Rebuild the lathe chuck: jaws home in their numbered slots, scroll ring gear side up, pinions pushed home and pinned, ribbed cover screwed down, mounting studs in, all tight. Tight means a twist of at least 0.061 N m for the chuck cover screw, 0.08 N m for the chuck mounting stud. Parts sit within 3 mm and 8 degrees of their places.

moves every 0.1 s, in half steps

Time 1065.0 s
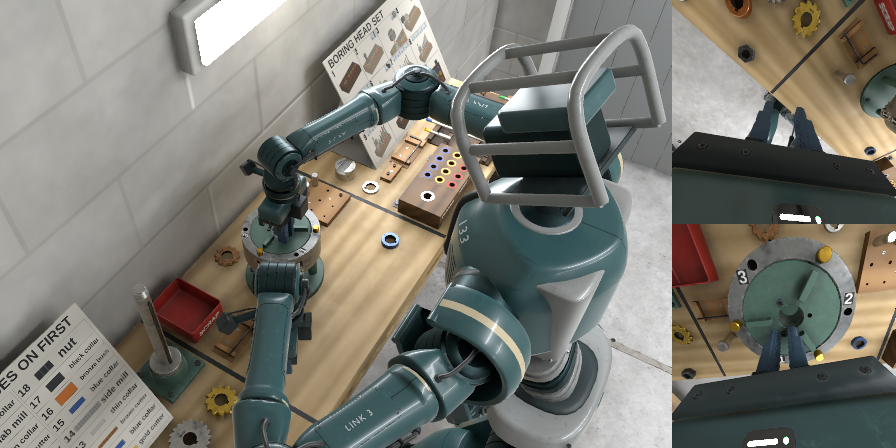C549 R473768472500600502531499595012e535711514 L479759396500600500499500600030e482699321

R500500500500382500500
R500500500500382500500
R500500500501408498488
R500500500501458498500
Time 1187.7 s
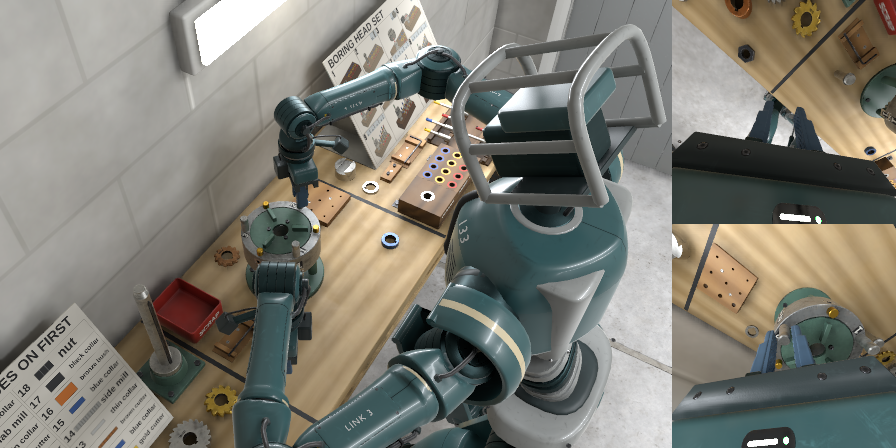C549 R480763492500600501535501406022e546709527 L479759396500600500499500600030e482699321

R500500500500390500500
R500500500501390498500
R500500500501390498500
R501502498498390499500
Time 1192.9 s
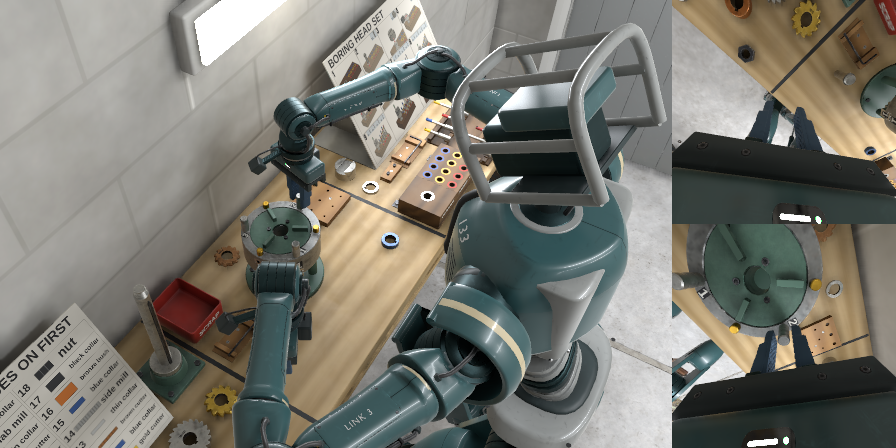C549 R479764492501600501430500572022e546709527 L479759396500600500499500600030e482699321

R500500500502450501500
R500500500500406500500
R500500500500386500500
R500500500501384498500
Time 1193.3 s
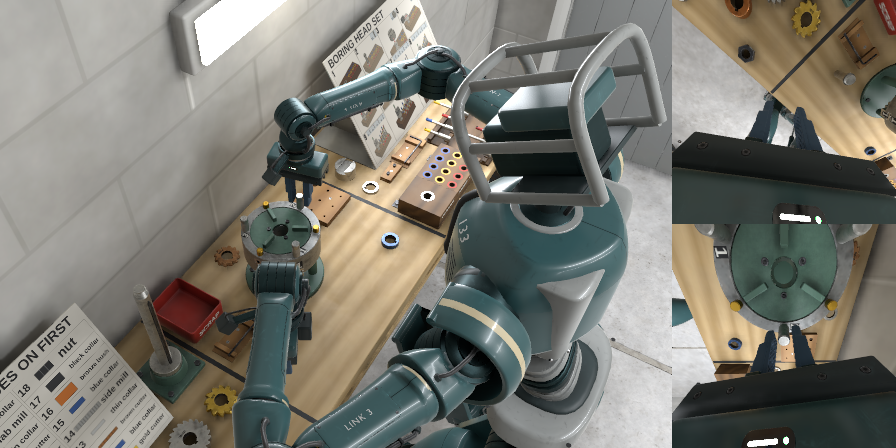C549 R479764492500600501402500520022e546709527 L479759396500600500499500600030e482699321

R500500500501382498500
R500500500500380500500
R500500500500382500500
R500500500500382500500
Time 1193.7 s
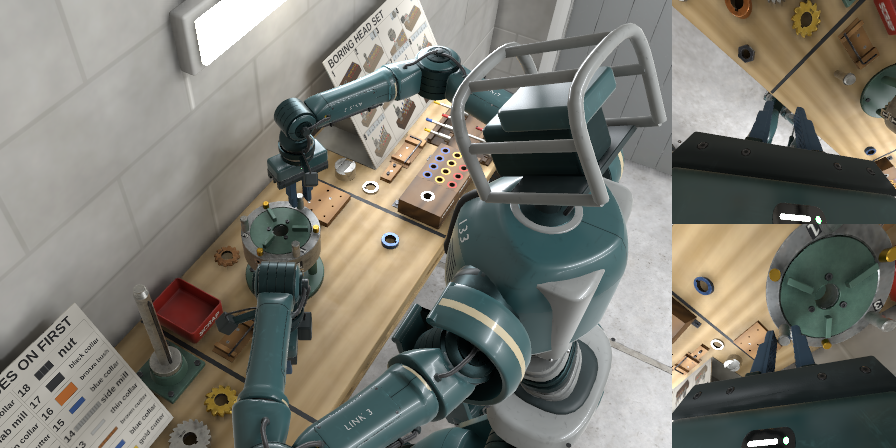C549 R479764492500600501423501436022e546709527 L479759396500600500499500600030e482699321

R500500500500382500500
R500500500500382500500
R500500500500382500500
R500500500501382498500
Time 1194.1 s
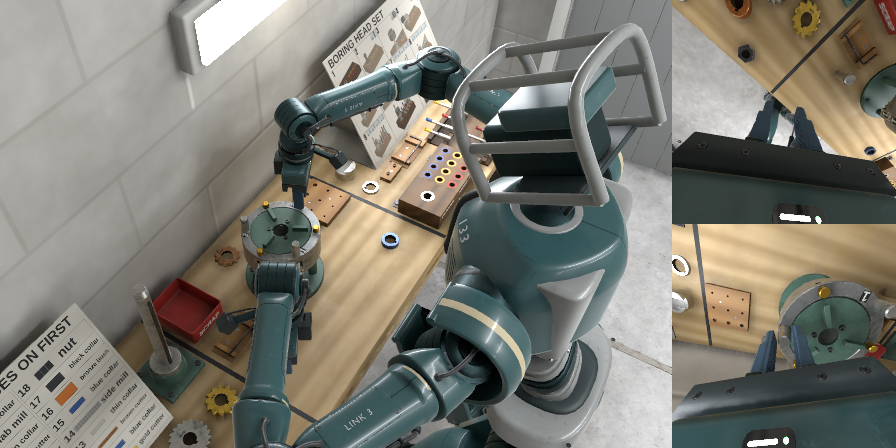C549 R479764492500600501502501400022e546710527 L479759396500600500499500600030e482699321

R500500500501382498500
R500500500500382500500
R500500500500382500500
R500500500500382500500
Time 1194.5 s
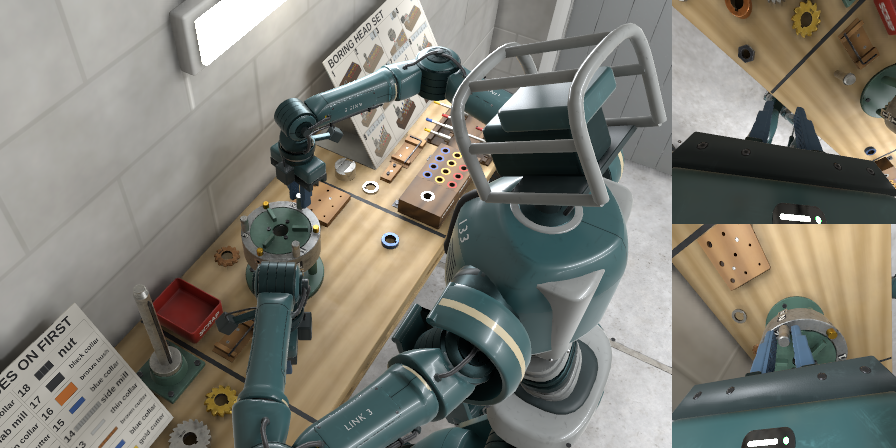C549 R480764492500600501580501439022e546710527 L479759396500600500499500600030e482699321

R498500499500384500500
R500500500500384500500
R500500500501380498500
R500500500501382498500
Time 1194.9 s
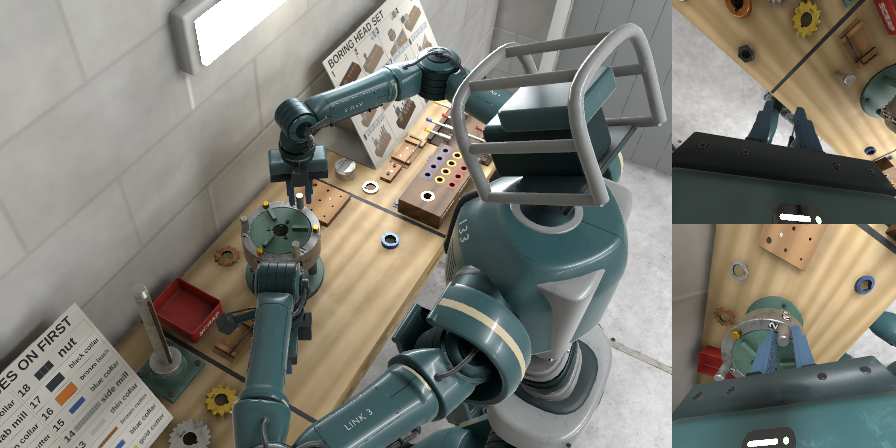C549 R479764492500600501597500524022e546710527 L479759396500600500499500600030e482699321

R500500500500382500500
R500500500500382500500
R500500500501382498500
R500500500501382498500
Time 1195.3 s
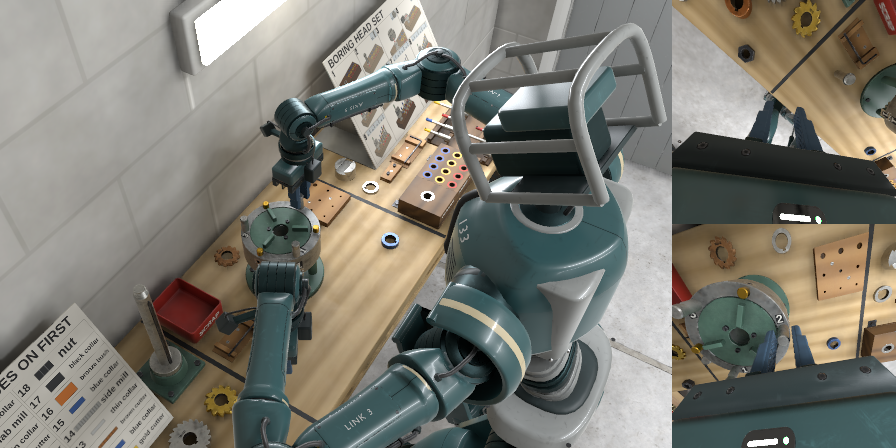C549 R479764492500600501542499591022e546710527 L479759396500600500499500600030e482699321

R500500500500382500500
R500500500500388500478
R500500500500430500500
hold
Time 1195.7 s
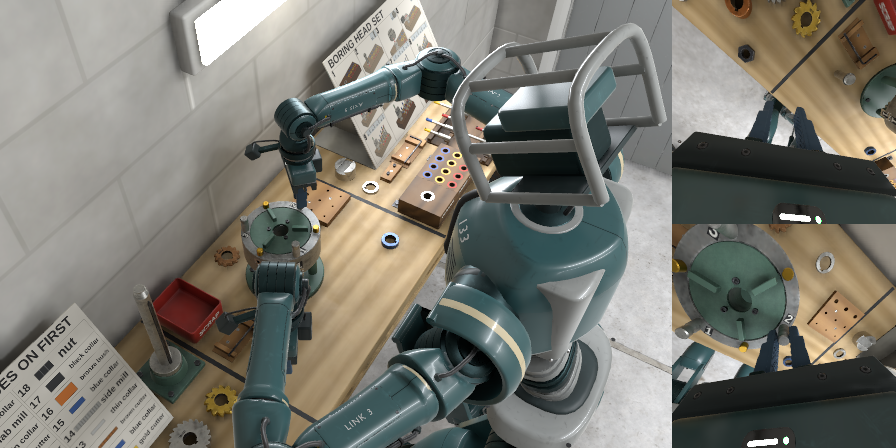C549 R479764492500600501470499595015e546710527 L479759396500600500499500600030e482699321

hold
R500500500500508500500
R500500500500550500500e497494501
R500500500500594500500
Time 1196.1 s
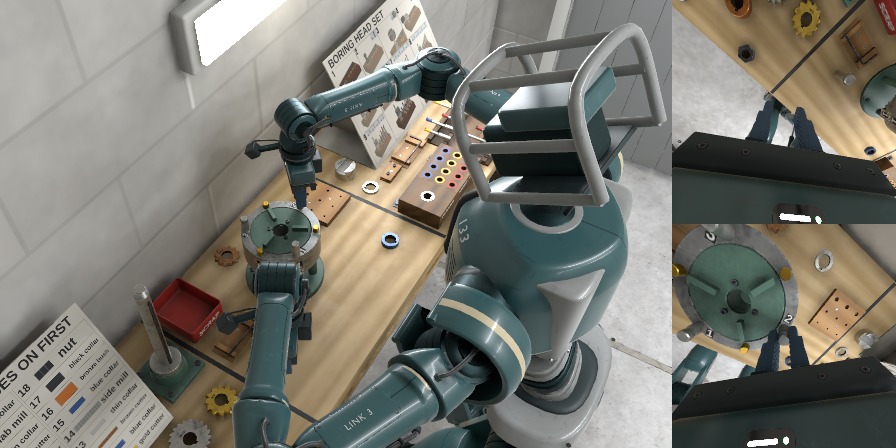C549 R480764492500600501484499599014e546709527 L479759396500600500499500600030e482699321

R500500500500614500500
R500500500500616500500
R499500502500618500500
R499500502500620500500
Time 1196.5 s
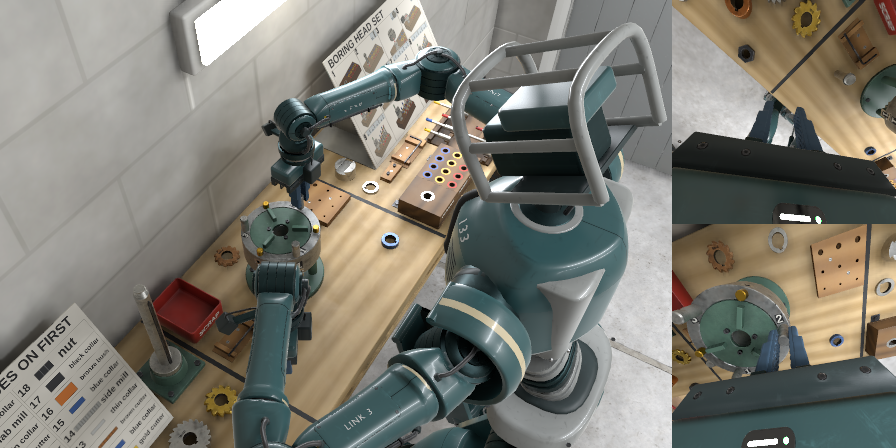C549 R479764492501600501566499575014e546710526 L479759396500600500499500600030e482699321

R499500502500618500500
R499500502500618500500
R499500502500618500500
R501500503502620501500
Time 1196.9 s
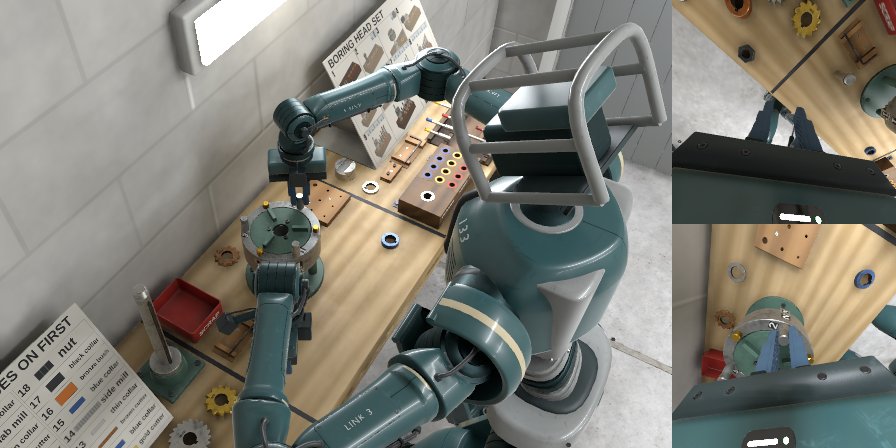C549 R479764492501600501600499496014e546710526 L479759396500600500499500600030e482699321

R501500503502618501500e501494503
R501500503500618500500
R501500503500618500500
R501500503502618501500
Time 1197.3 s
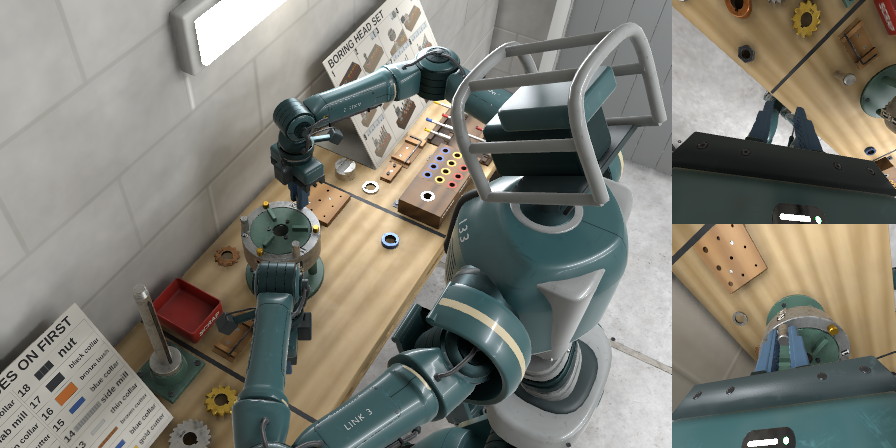C549 R479765492501600501559500419014e546709526 L479759396500600500499500600030e482699321

R502500501502618501500
R502500501502618501500
R502500501500616500500
R502500501500616500500
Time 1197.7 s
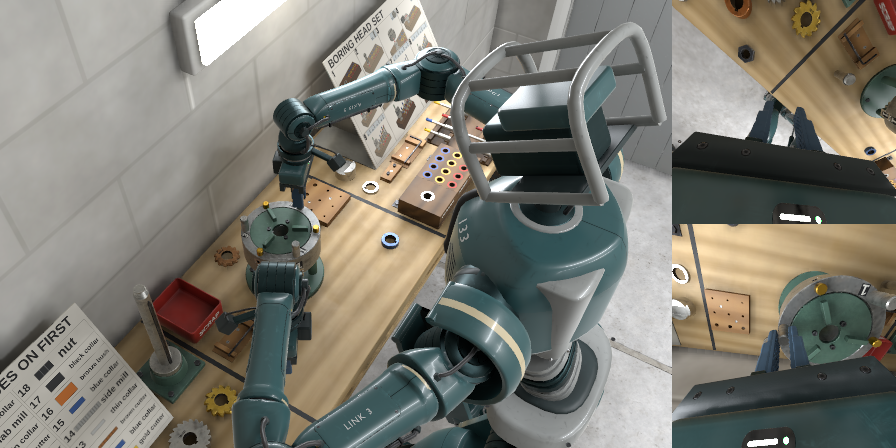C549 R479765492501600501473501404014e546710526 L479759396500600500499500600030e482699322

R502500501502616501500e499494502
R502500501502618501500
R502500501500618500500
R502500501500618500500
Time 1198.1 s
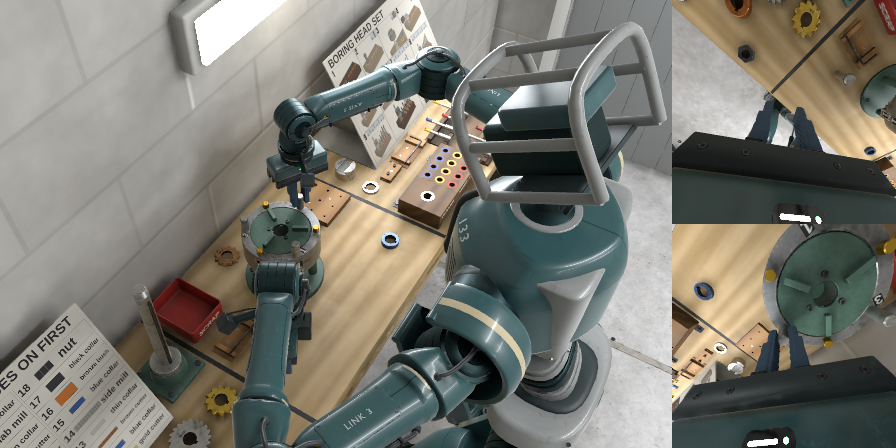C549 R479765492500600501413501450014e546709527 L479759396500600500499500600030e482699322

R502500501500620500500
R500500500500618500500
R500500500500618500500
R500500500500610500500
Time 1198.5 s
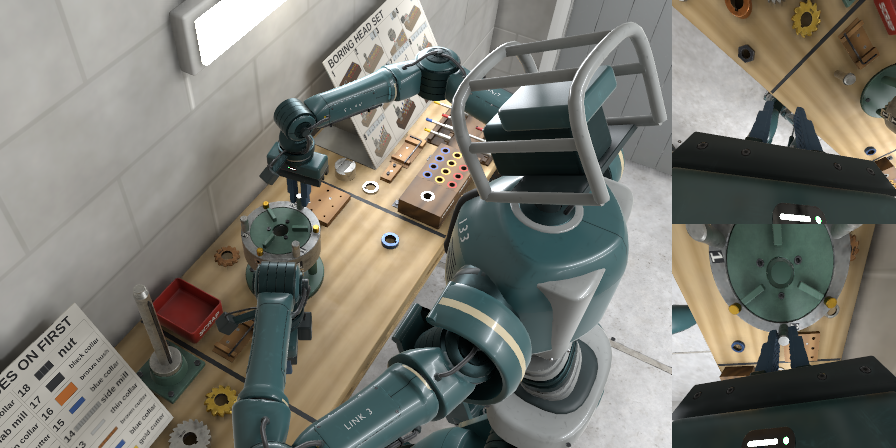C549 R479765492501600501412500547014e546710527 L479759396500600500499500600030e482699321

R500500500500570500500
hold
hold
hold
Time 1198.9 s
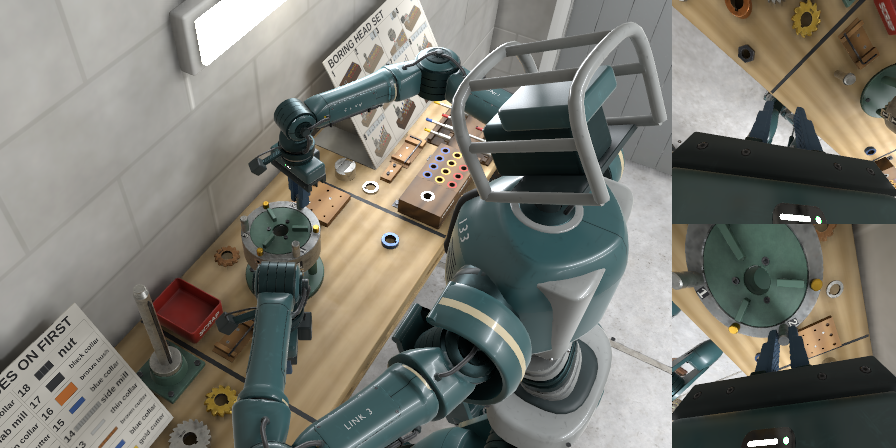C549 R479765492501600501430500571014e546710527 L479759396500600500499500600030e482699321

R500500500502500501510
R500500500502500501508
R500500500500500500500
hold
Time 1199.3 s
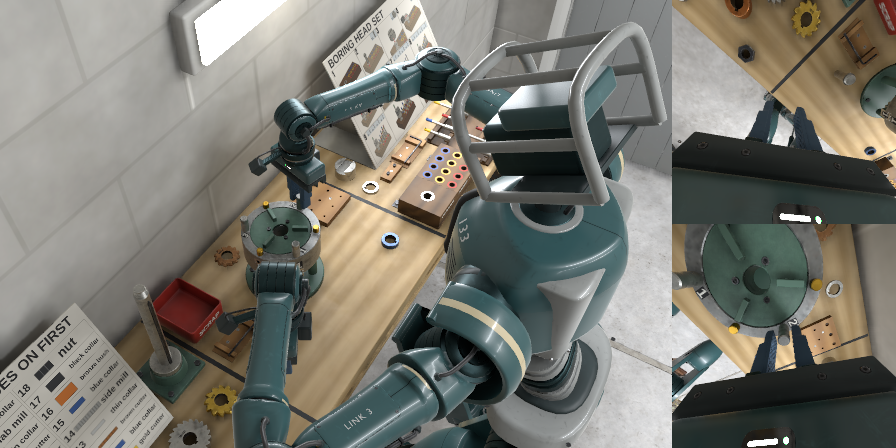C549 R479765492500600501430500571022e546710527 L479759396500600500499500600030e482699322

R500500500500474500500
R500500500500426500500
R500500500500392500500
R500500500500384500500
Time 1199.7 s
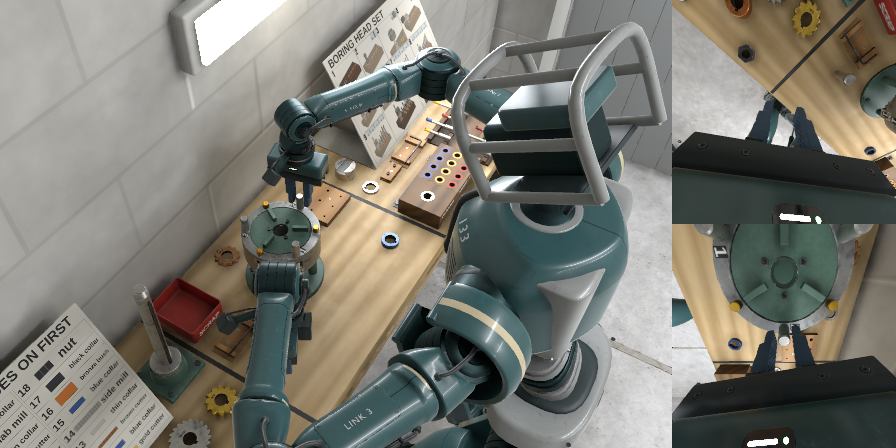C549 R479765492500600501405500531022e546710527 L479759396500600500499500600030e482699321

R500500500500382500500
R500500500500380500500
R500500500501380498500
R500500500501382498500
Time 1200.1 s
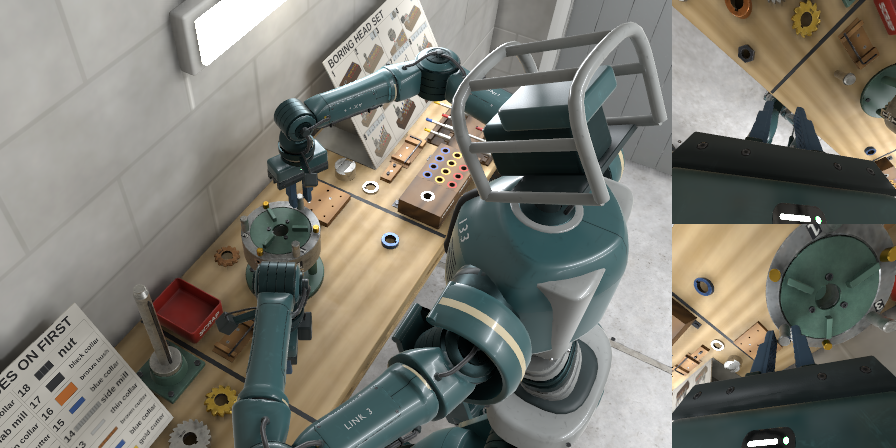C549 R479765492501600501423501436022e546710527 L479759396500600500499500600030e482699321

R500500500500382500500
R500500500500382500500
R500500500500382500500
R500500500500384500500
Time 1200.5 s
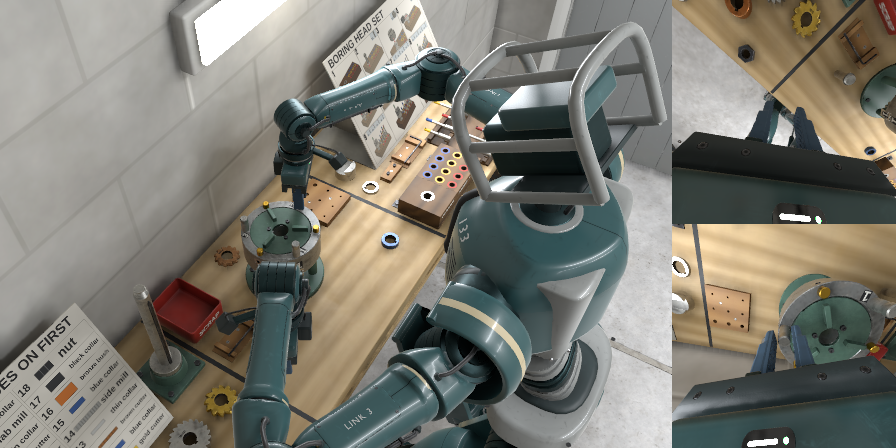C549 R480765492501600501502501400022e546710526 L479759396500600500499500600030e482699321

R500500500500380500500
R500500500500382500500
R500500500500382500500
R500500500500382500500
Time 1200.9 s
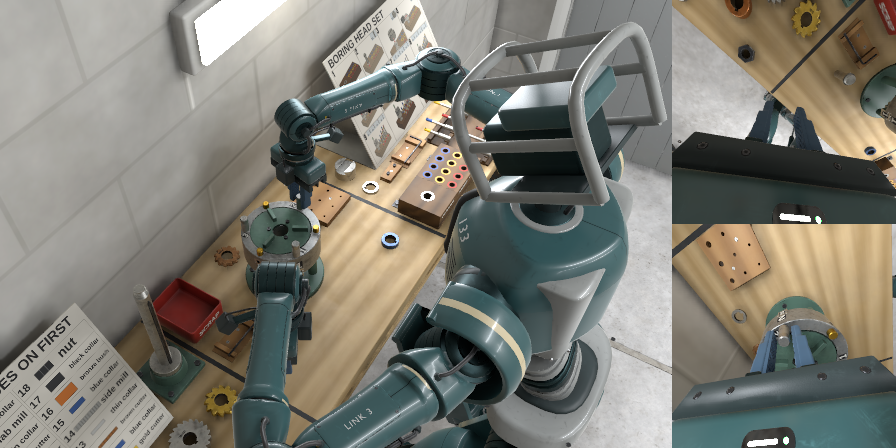C549 R480765492500600501579501439022e546710527 L479759396500600500499500600030e482699321

R500500500501382498500
R500500500501382498500
R500500500500382500500
R500500500500380500500
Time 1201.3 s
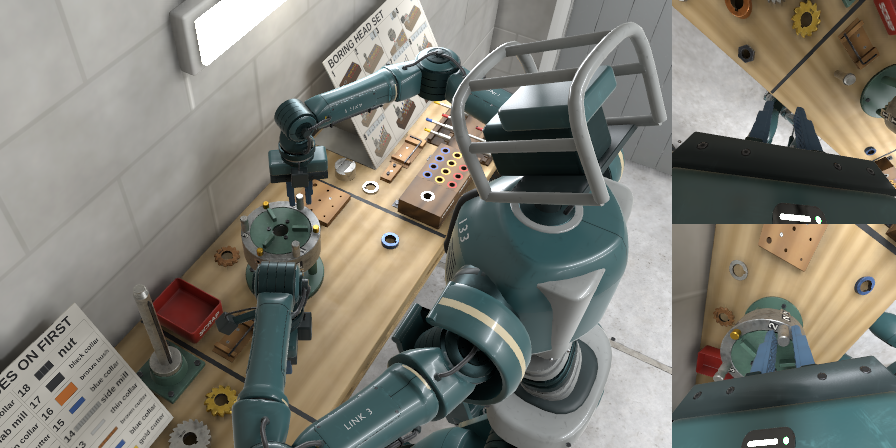C549 R480765492500600501597500524022e546710527 L479759396500600500499500600030e482699321

R500500500501384498500
R500500500501382498500
R500500500498382499500
R500500500498380499500
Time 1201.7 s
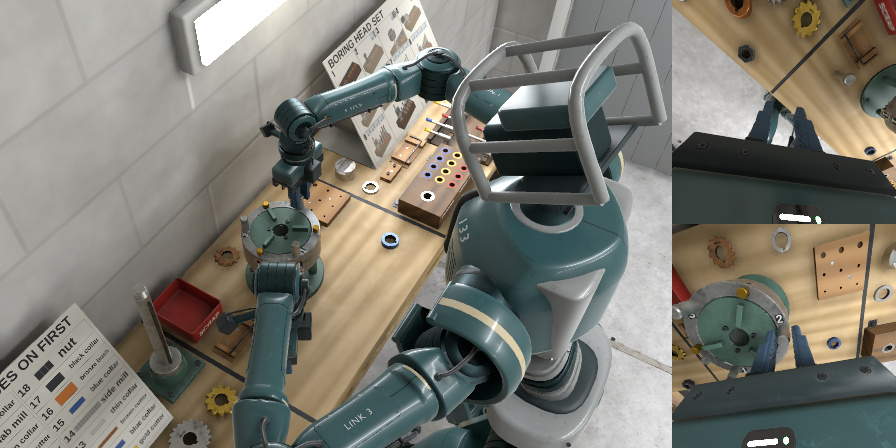C549 R480765492500600501542499591022e546710527 L479759396500600500499500600030e482699321

R500500500500382500500
R500500500502382501500
R500500500500408500478
R500500500501456498500
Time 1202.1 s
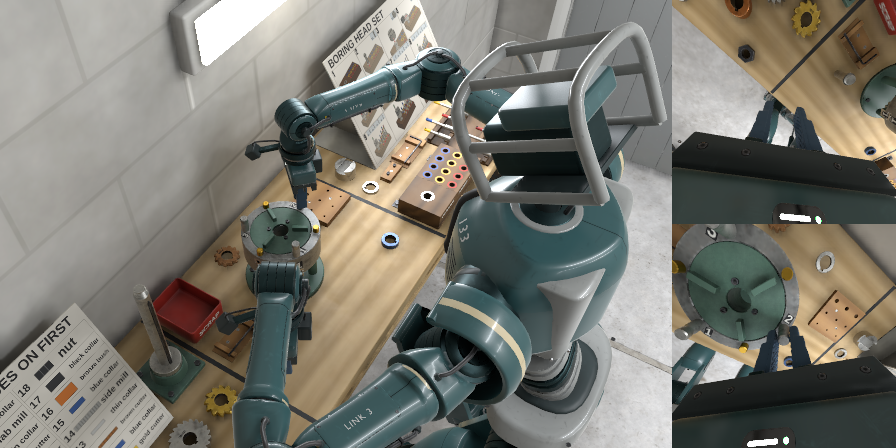C549 R480765492500600501470500595015e546710527 L479759396500600500499500600030e482699321

hold
hold
R500500500500528500500
R500500500500574500500
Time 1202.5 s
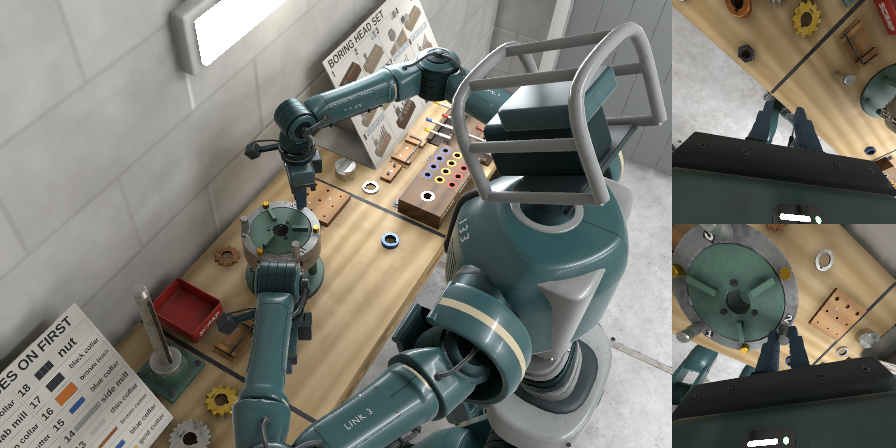C549 R480765492501600501484499599014e546710527 L479759396500600500499500600030e482699321

R500500500500608500500e498494499
R500500500500616500500
R499500502502618501500
R499500502502618501500
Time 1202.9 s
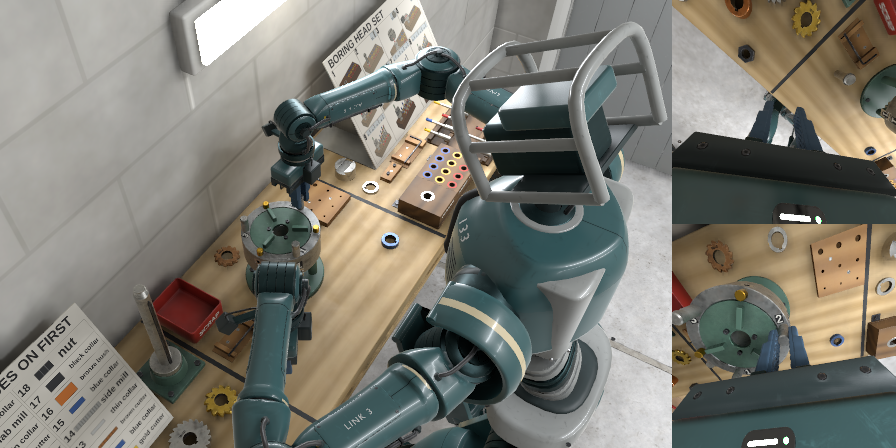C549 R480765492501600501557499582014e546709526 L479759396500600500499500600030e482698321

R499500502500618500500
R499500502500620500500
R499500502502620501500
R499500502502618501500
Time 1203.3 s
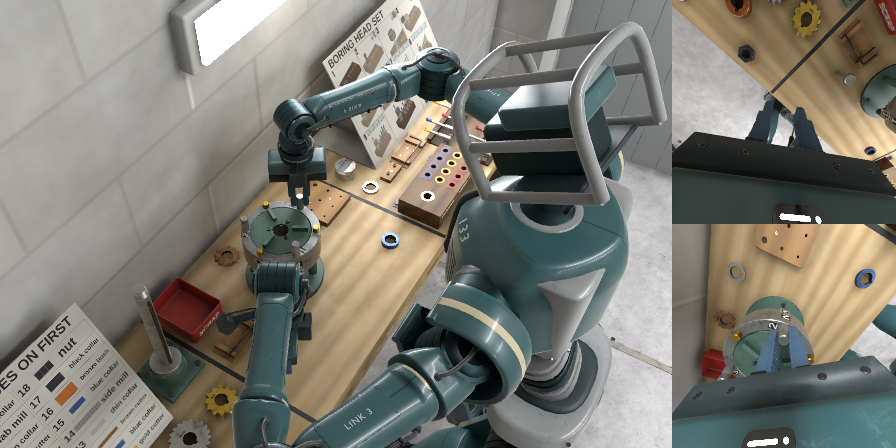C549 R479765492501600501600499495014e546710526 L479759396500600500499500600030e482698321

R501500503502618501500
R501500503502618501500
R501500503502618501500e499494502
R501500503502618501500
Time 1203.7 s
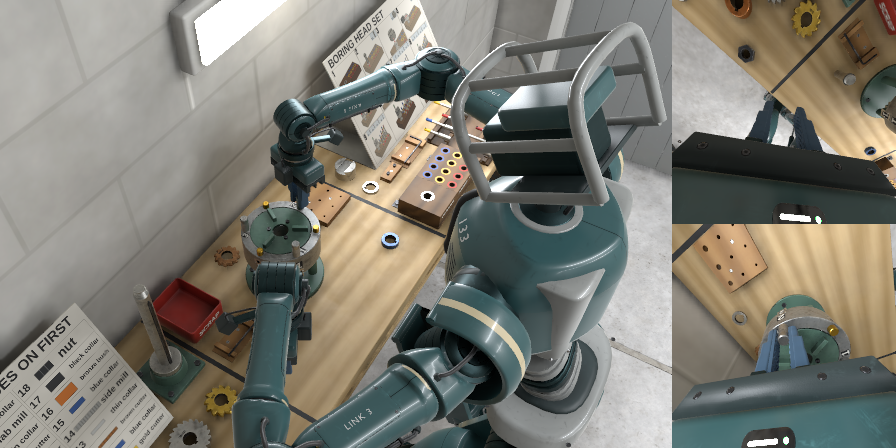C549 R479765492500600501559500419014e546710526 L479759396500600500499500600030e482699322

R501500503500618500500
R502500501500620500500
R502500501502620501500
R502500501500618500500
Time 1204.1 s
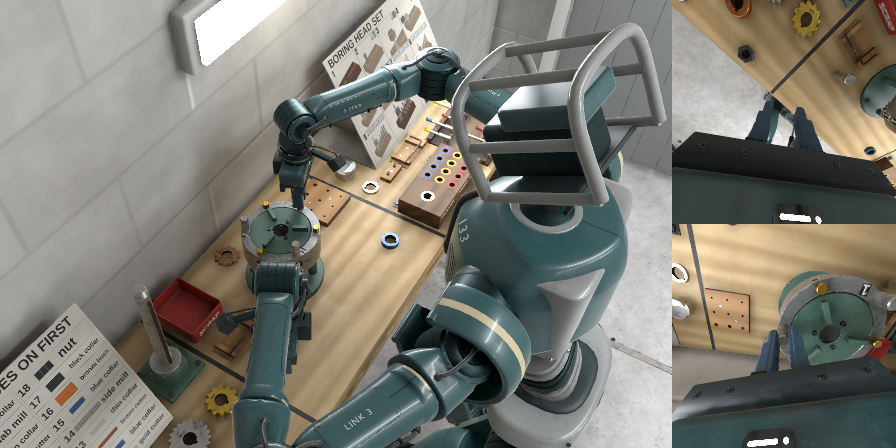C549 R479765492500600501473501404014e546710526 L479759396500600500499500600030e482699321

R502500501500618500500
R502500501500618500500
R502500501500616500500e499494502
R503500499500616500500
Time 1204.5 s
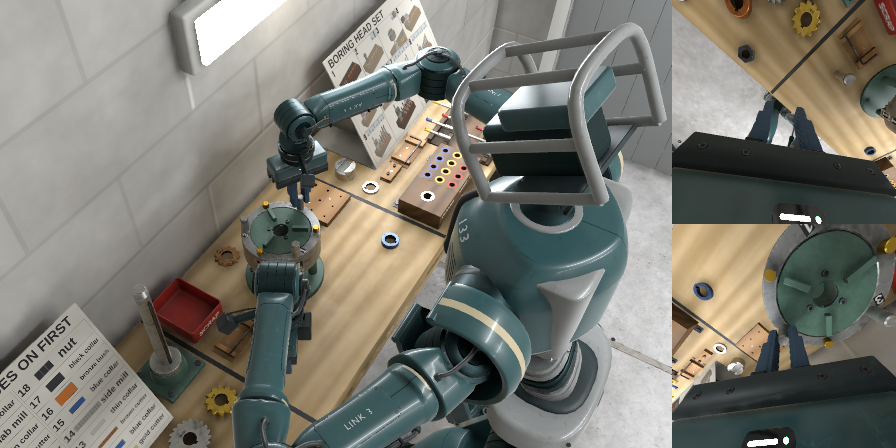C549 R479765492500600501408501460014e546710527 L479759396500600500499500600030e482699322

R503500499500620500500
R503500499500618500500
R500500500500620500500
R500500500500620500500
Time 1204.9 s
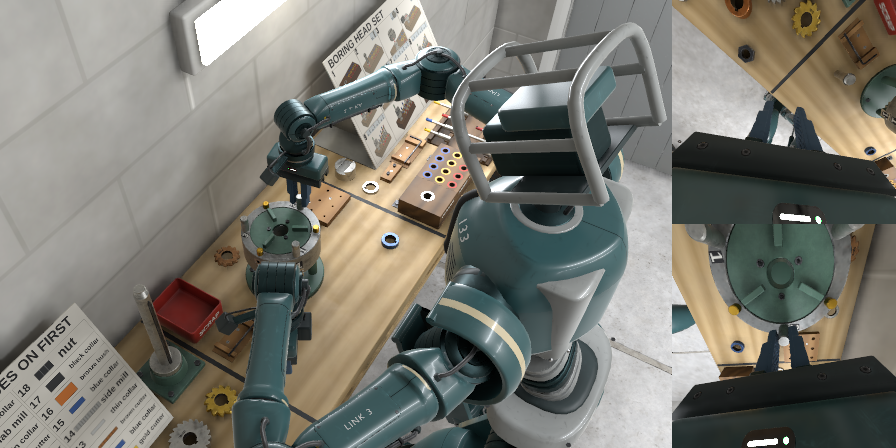C549 R479765492500600501411500546015e546709526 L479759396500600500499500600030e482699321

R502500501500594500500
R500500500500546500500
R500500500
hold
hold
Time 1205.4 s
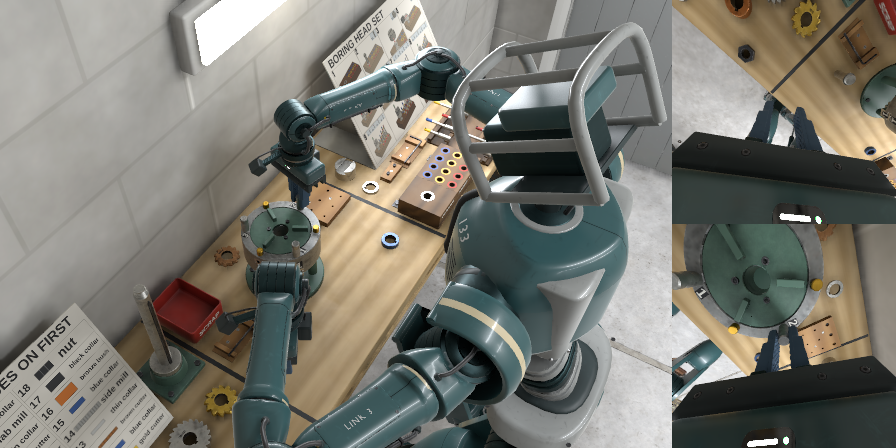C549 R479765492501600501430500571014e546710526 L479759396500600500499500600030e482699322

R500500500500502500510
R500500500500502500509
R500500500500500500500
hold
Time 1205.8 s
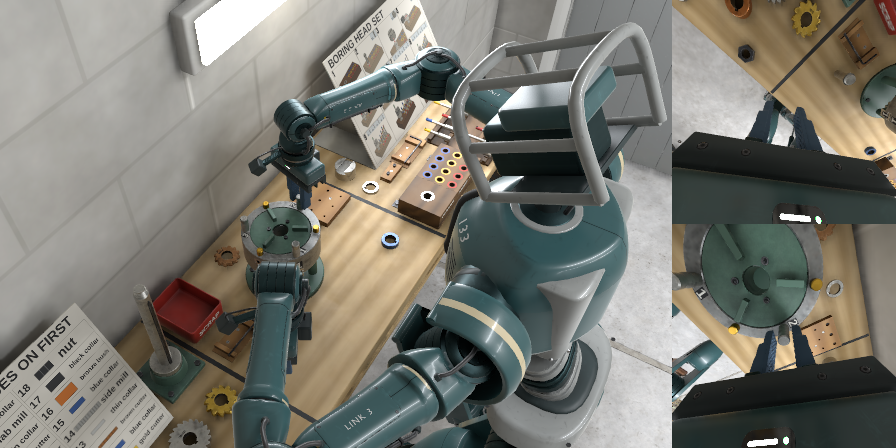C549 R479765492501600501430500572023e546710526 L479759396500600500499500600030e482699321

R500490500
R500470500
R509460503500500500537
R527460507
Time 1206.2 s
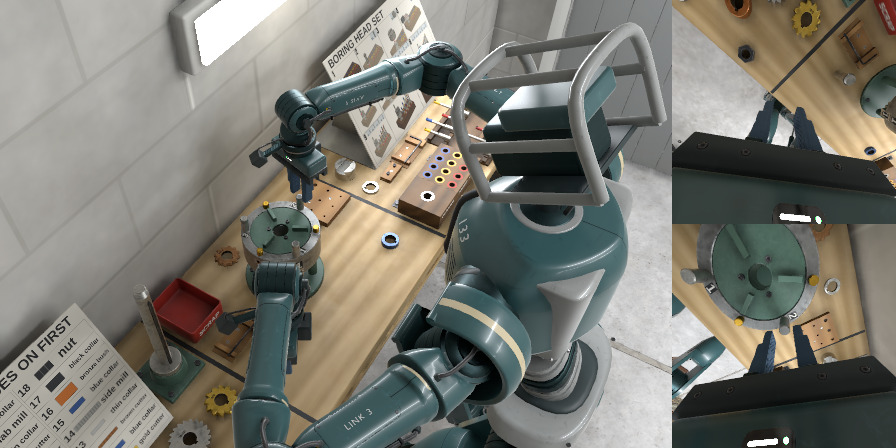C549 R481759493501600501430500572030e547707527 L479759396500600500499500600030e482699321

R554472516
R582490525
R603500532500498500500
R614504536e605476558
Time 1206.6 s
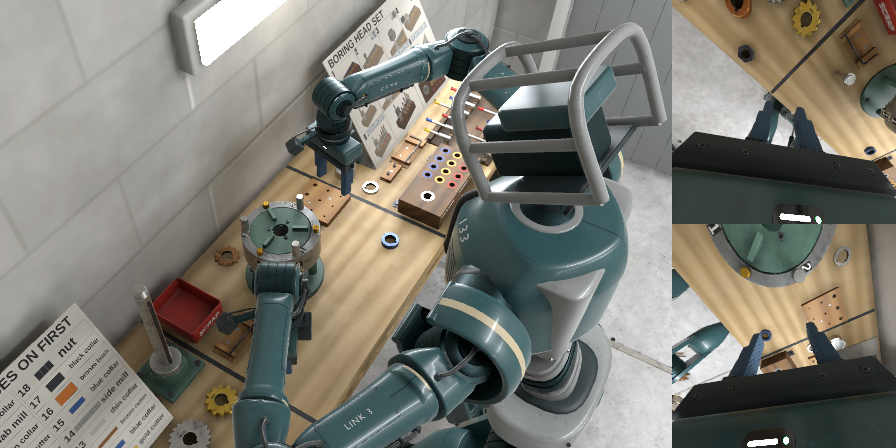C549 R497756497500600501430499571060e560706537 L479759396500600500499500600030e482699321

R621504536498498499500e614454549
R621504534e620468540
R619504535e622498532
R622506539e628508522
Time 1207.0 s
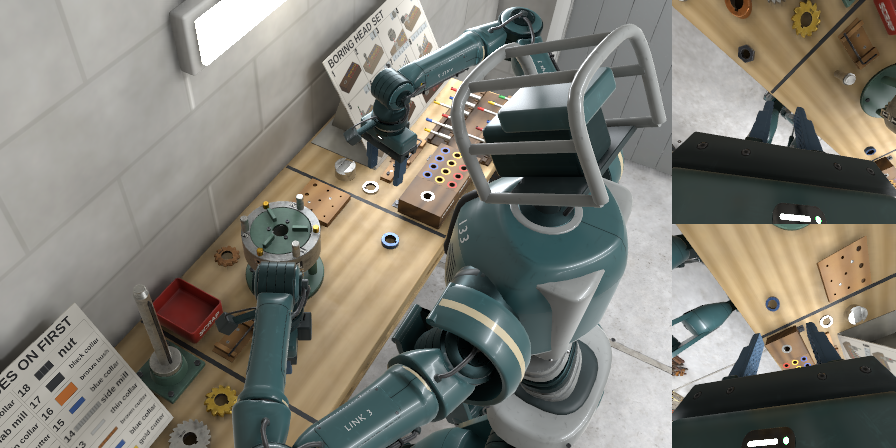C549 R526757506500600500429499571060e586700546 L479759396500600500499500600030e482699321

R613504534e625516512
R598504528e613520502
R577504523e590516494
R556504516501498498500e566508491
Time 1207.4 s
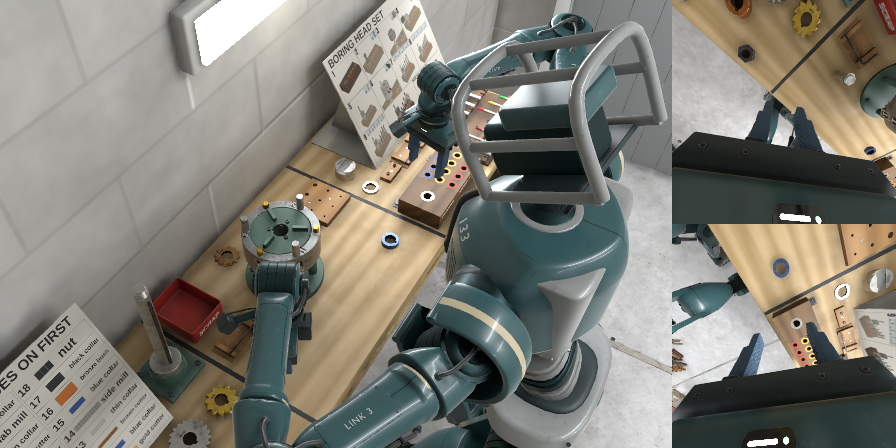C549 R546758511500600500429500571060e611704546 L479759396500600500499500600030e482698321

R530502510e540504494
R511500504e513504498
hold
hold
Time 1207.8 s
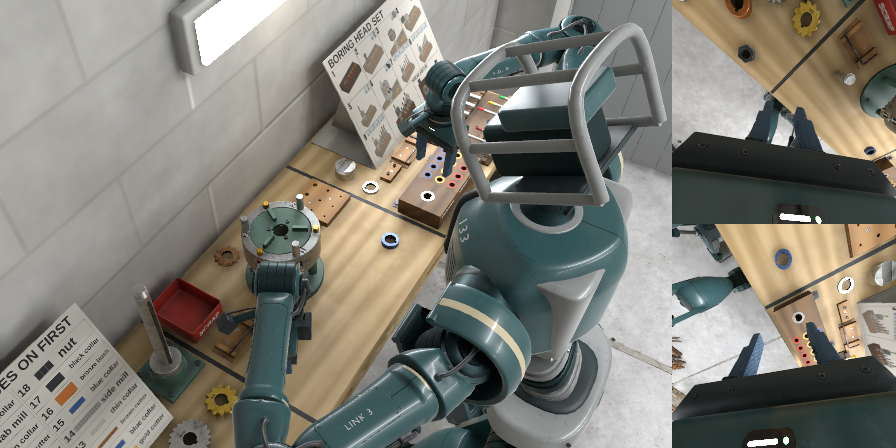C549 R549758512500600501429500570060e616704545 L479759396500600500499500600030e482699321

hold
hold
hold
hold
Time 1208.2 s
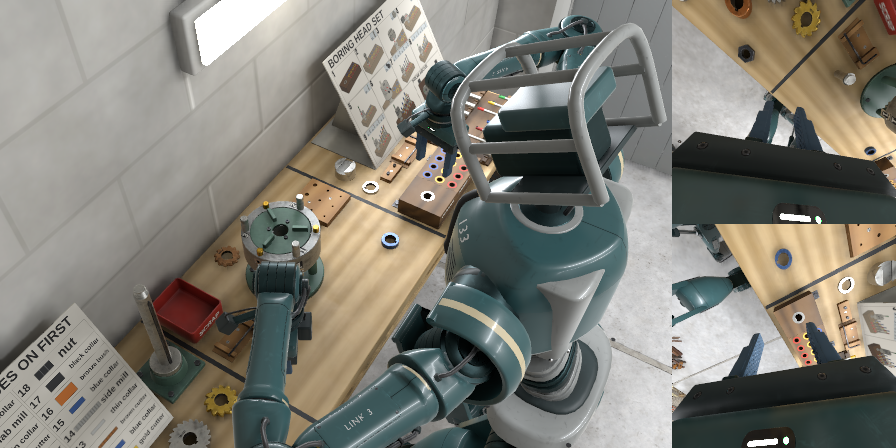C549 R548758512500600501429500570060e616705545 L479759396500600500499500600030e482699321

hold
hold
hold
hold
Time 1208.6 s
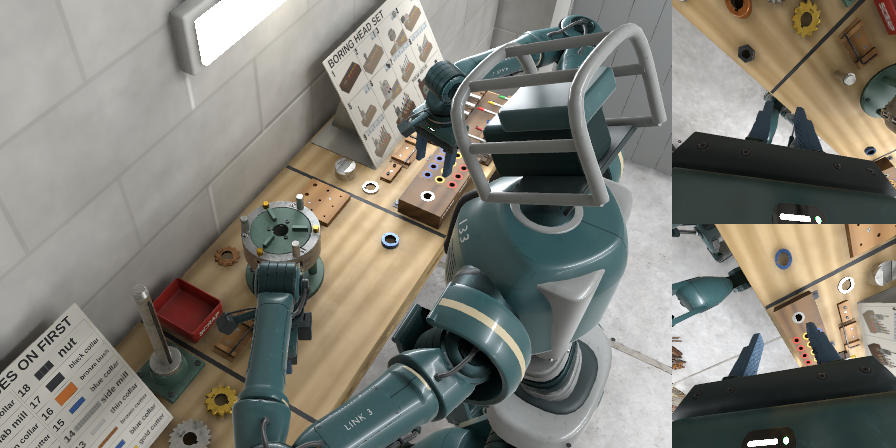C549 R548758512500600501429500570060e616705545 L479759396500600500499500600030e482699321

done
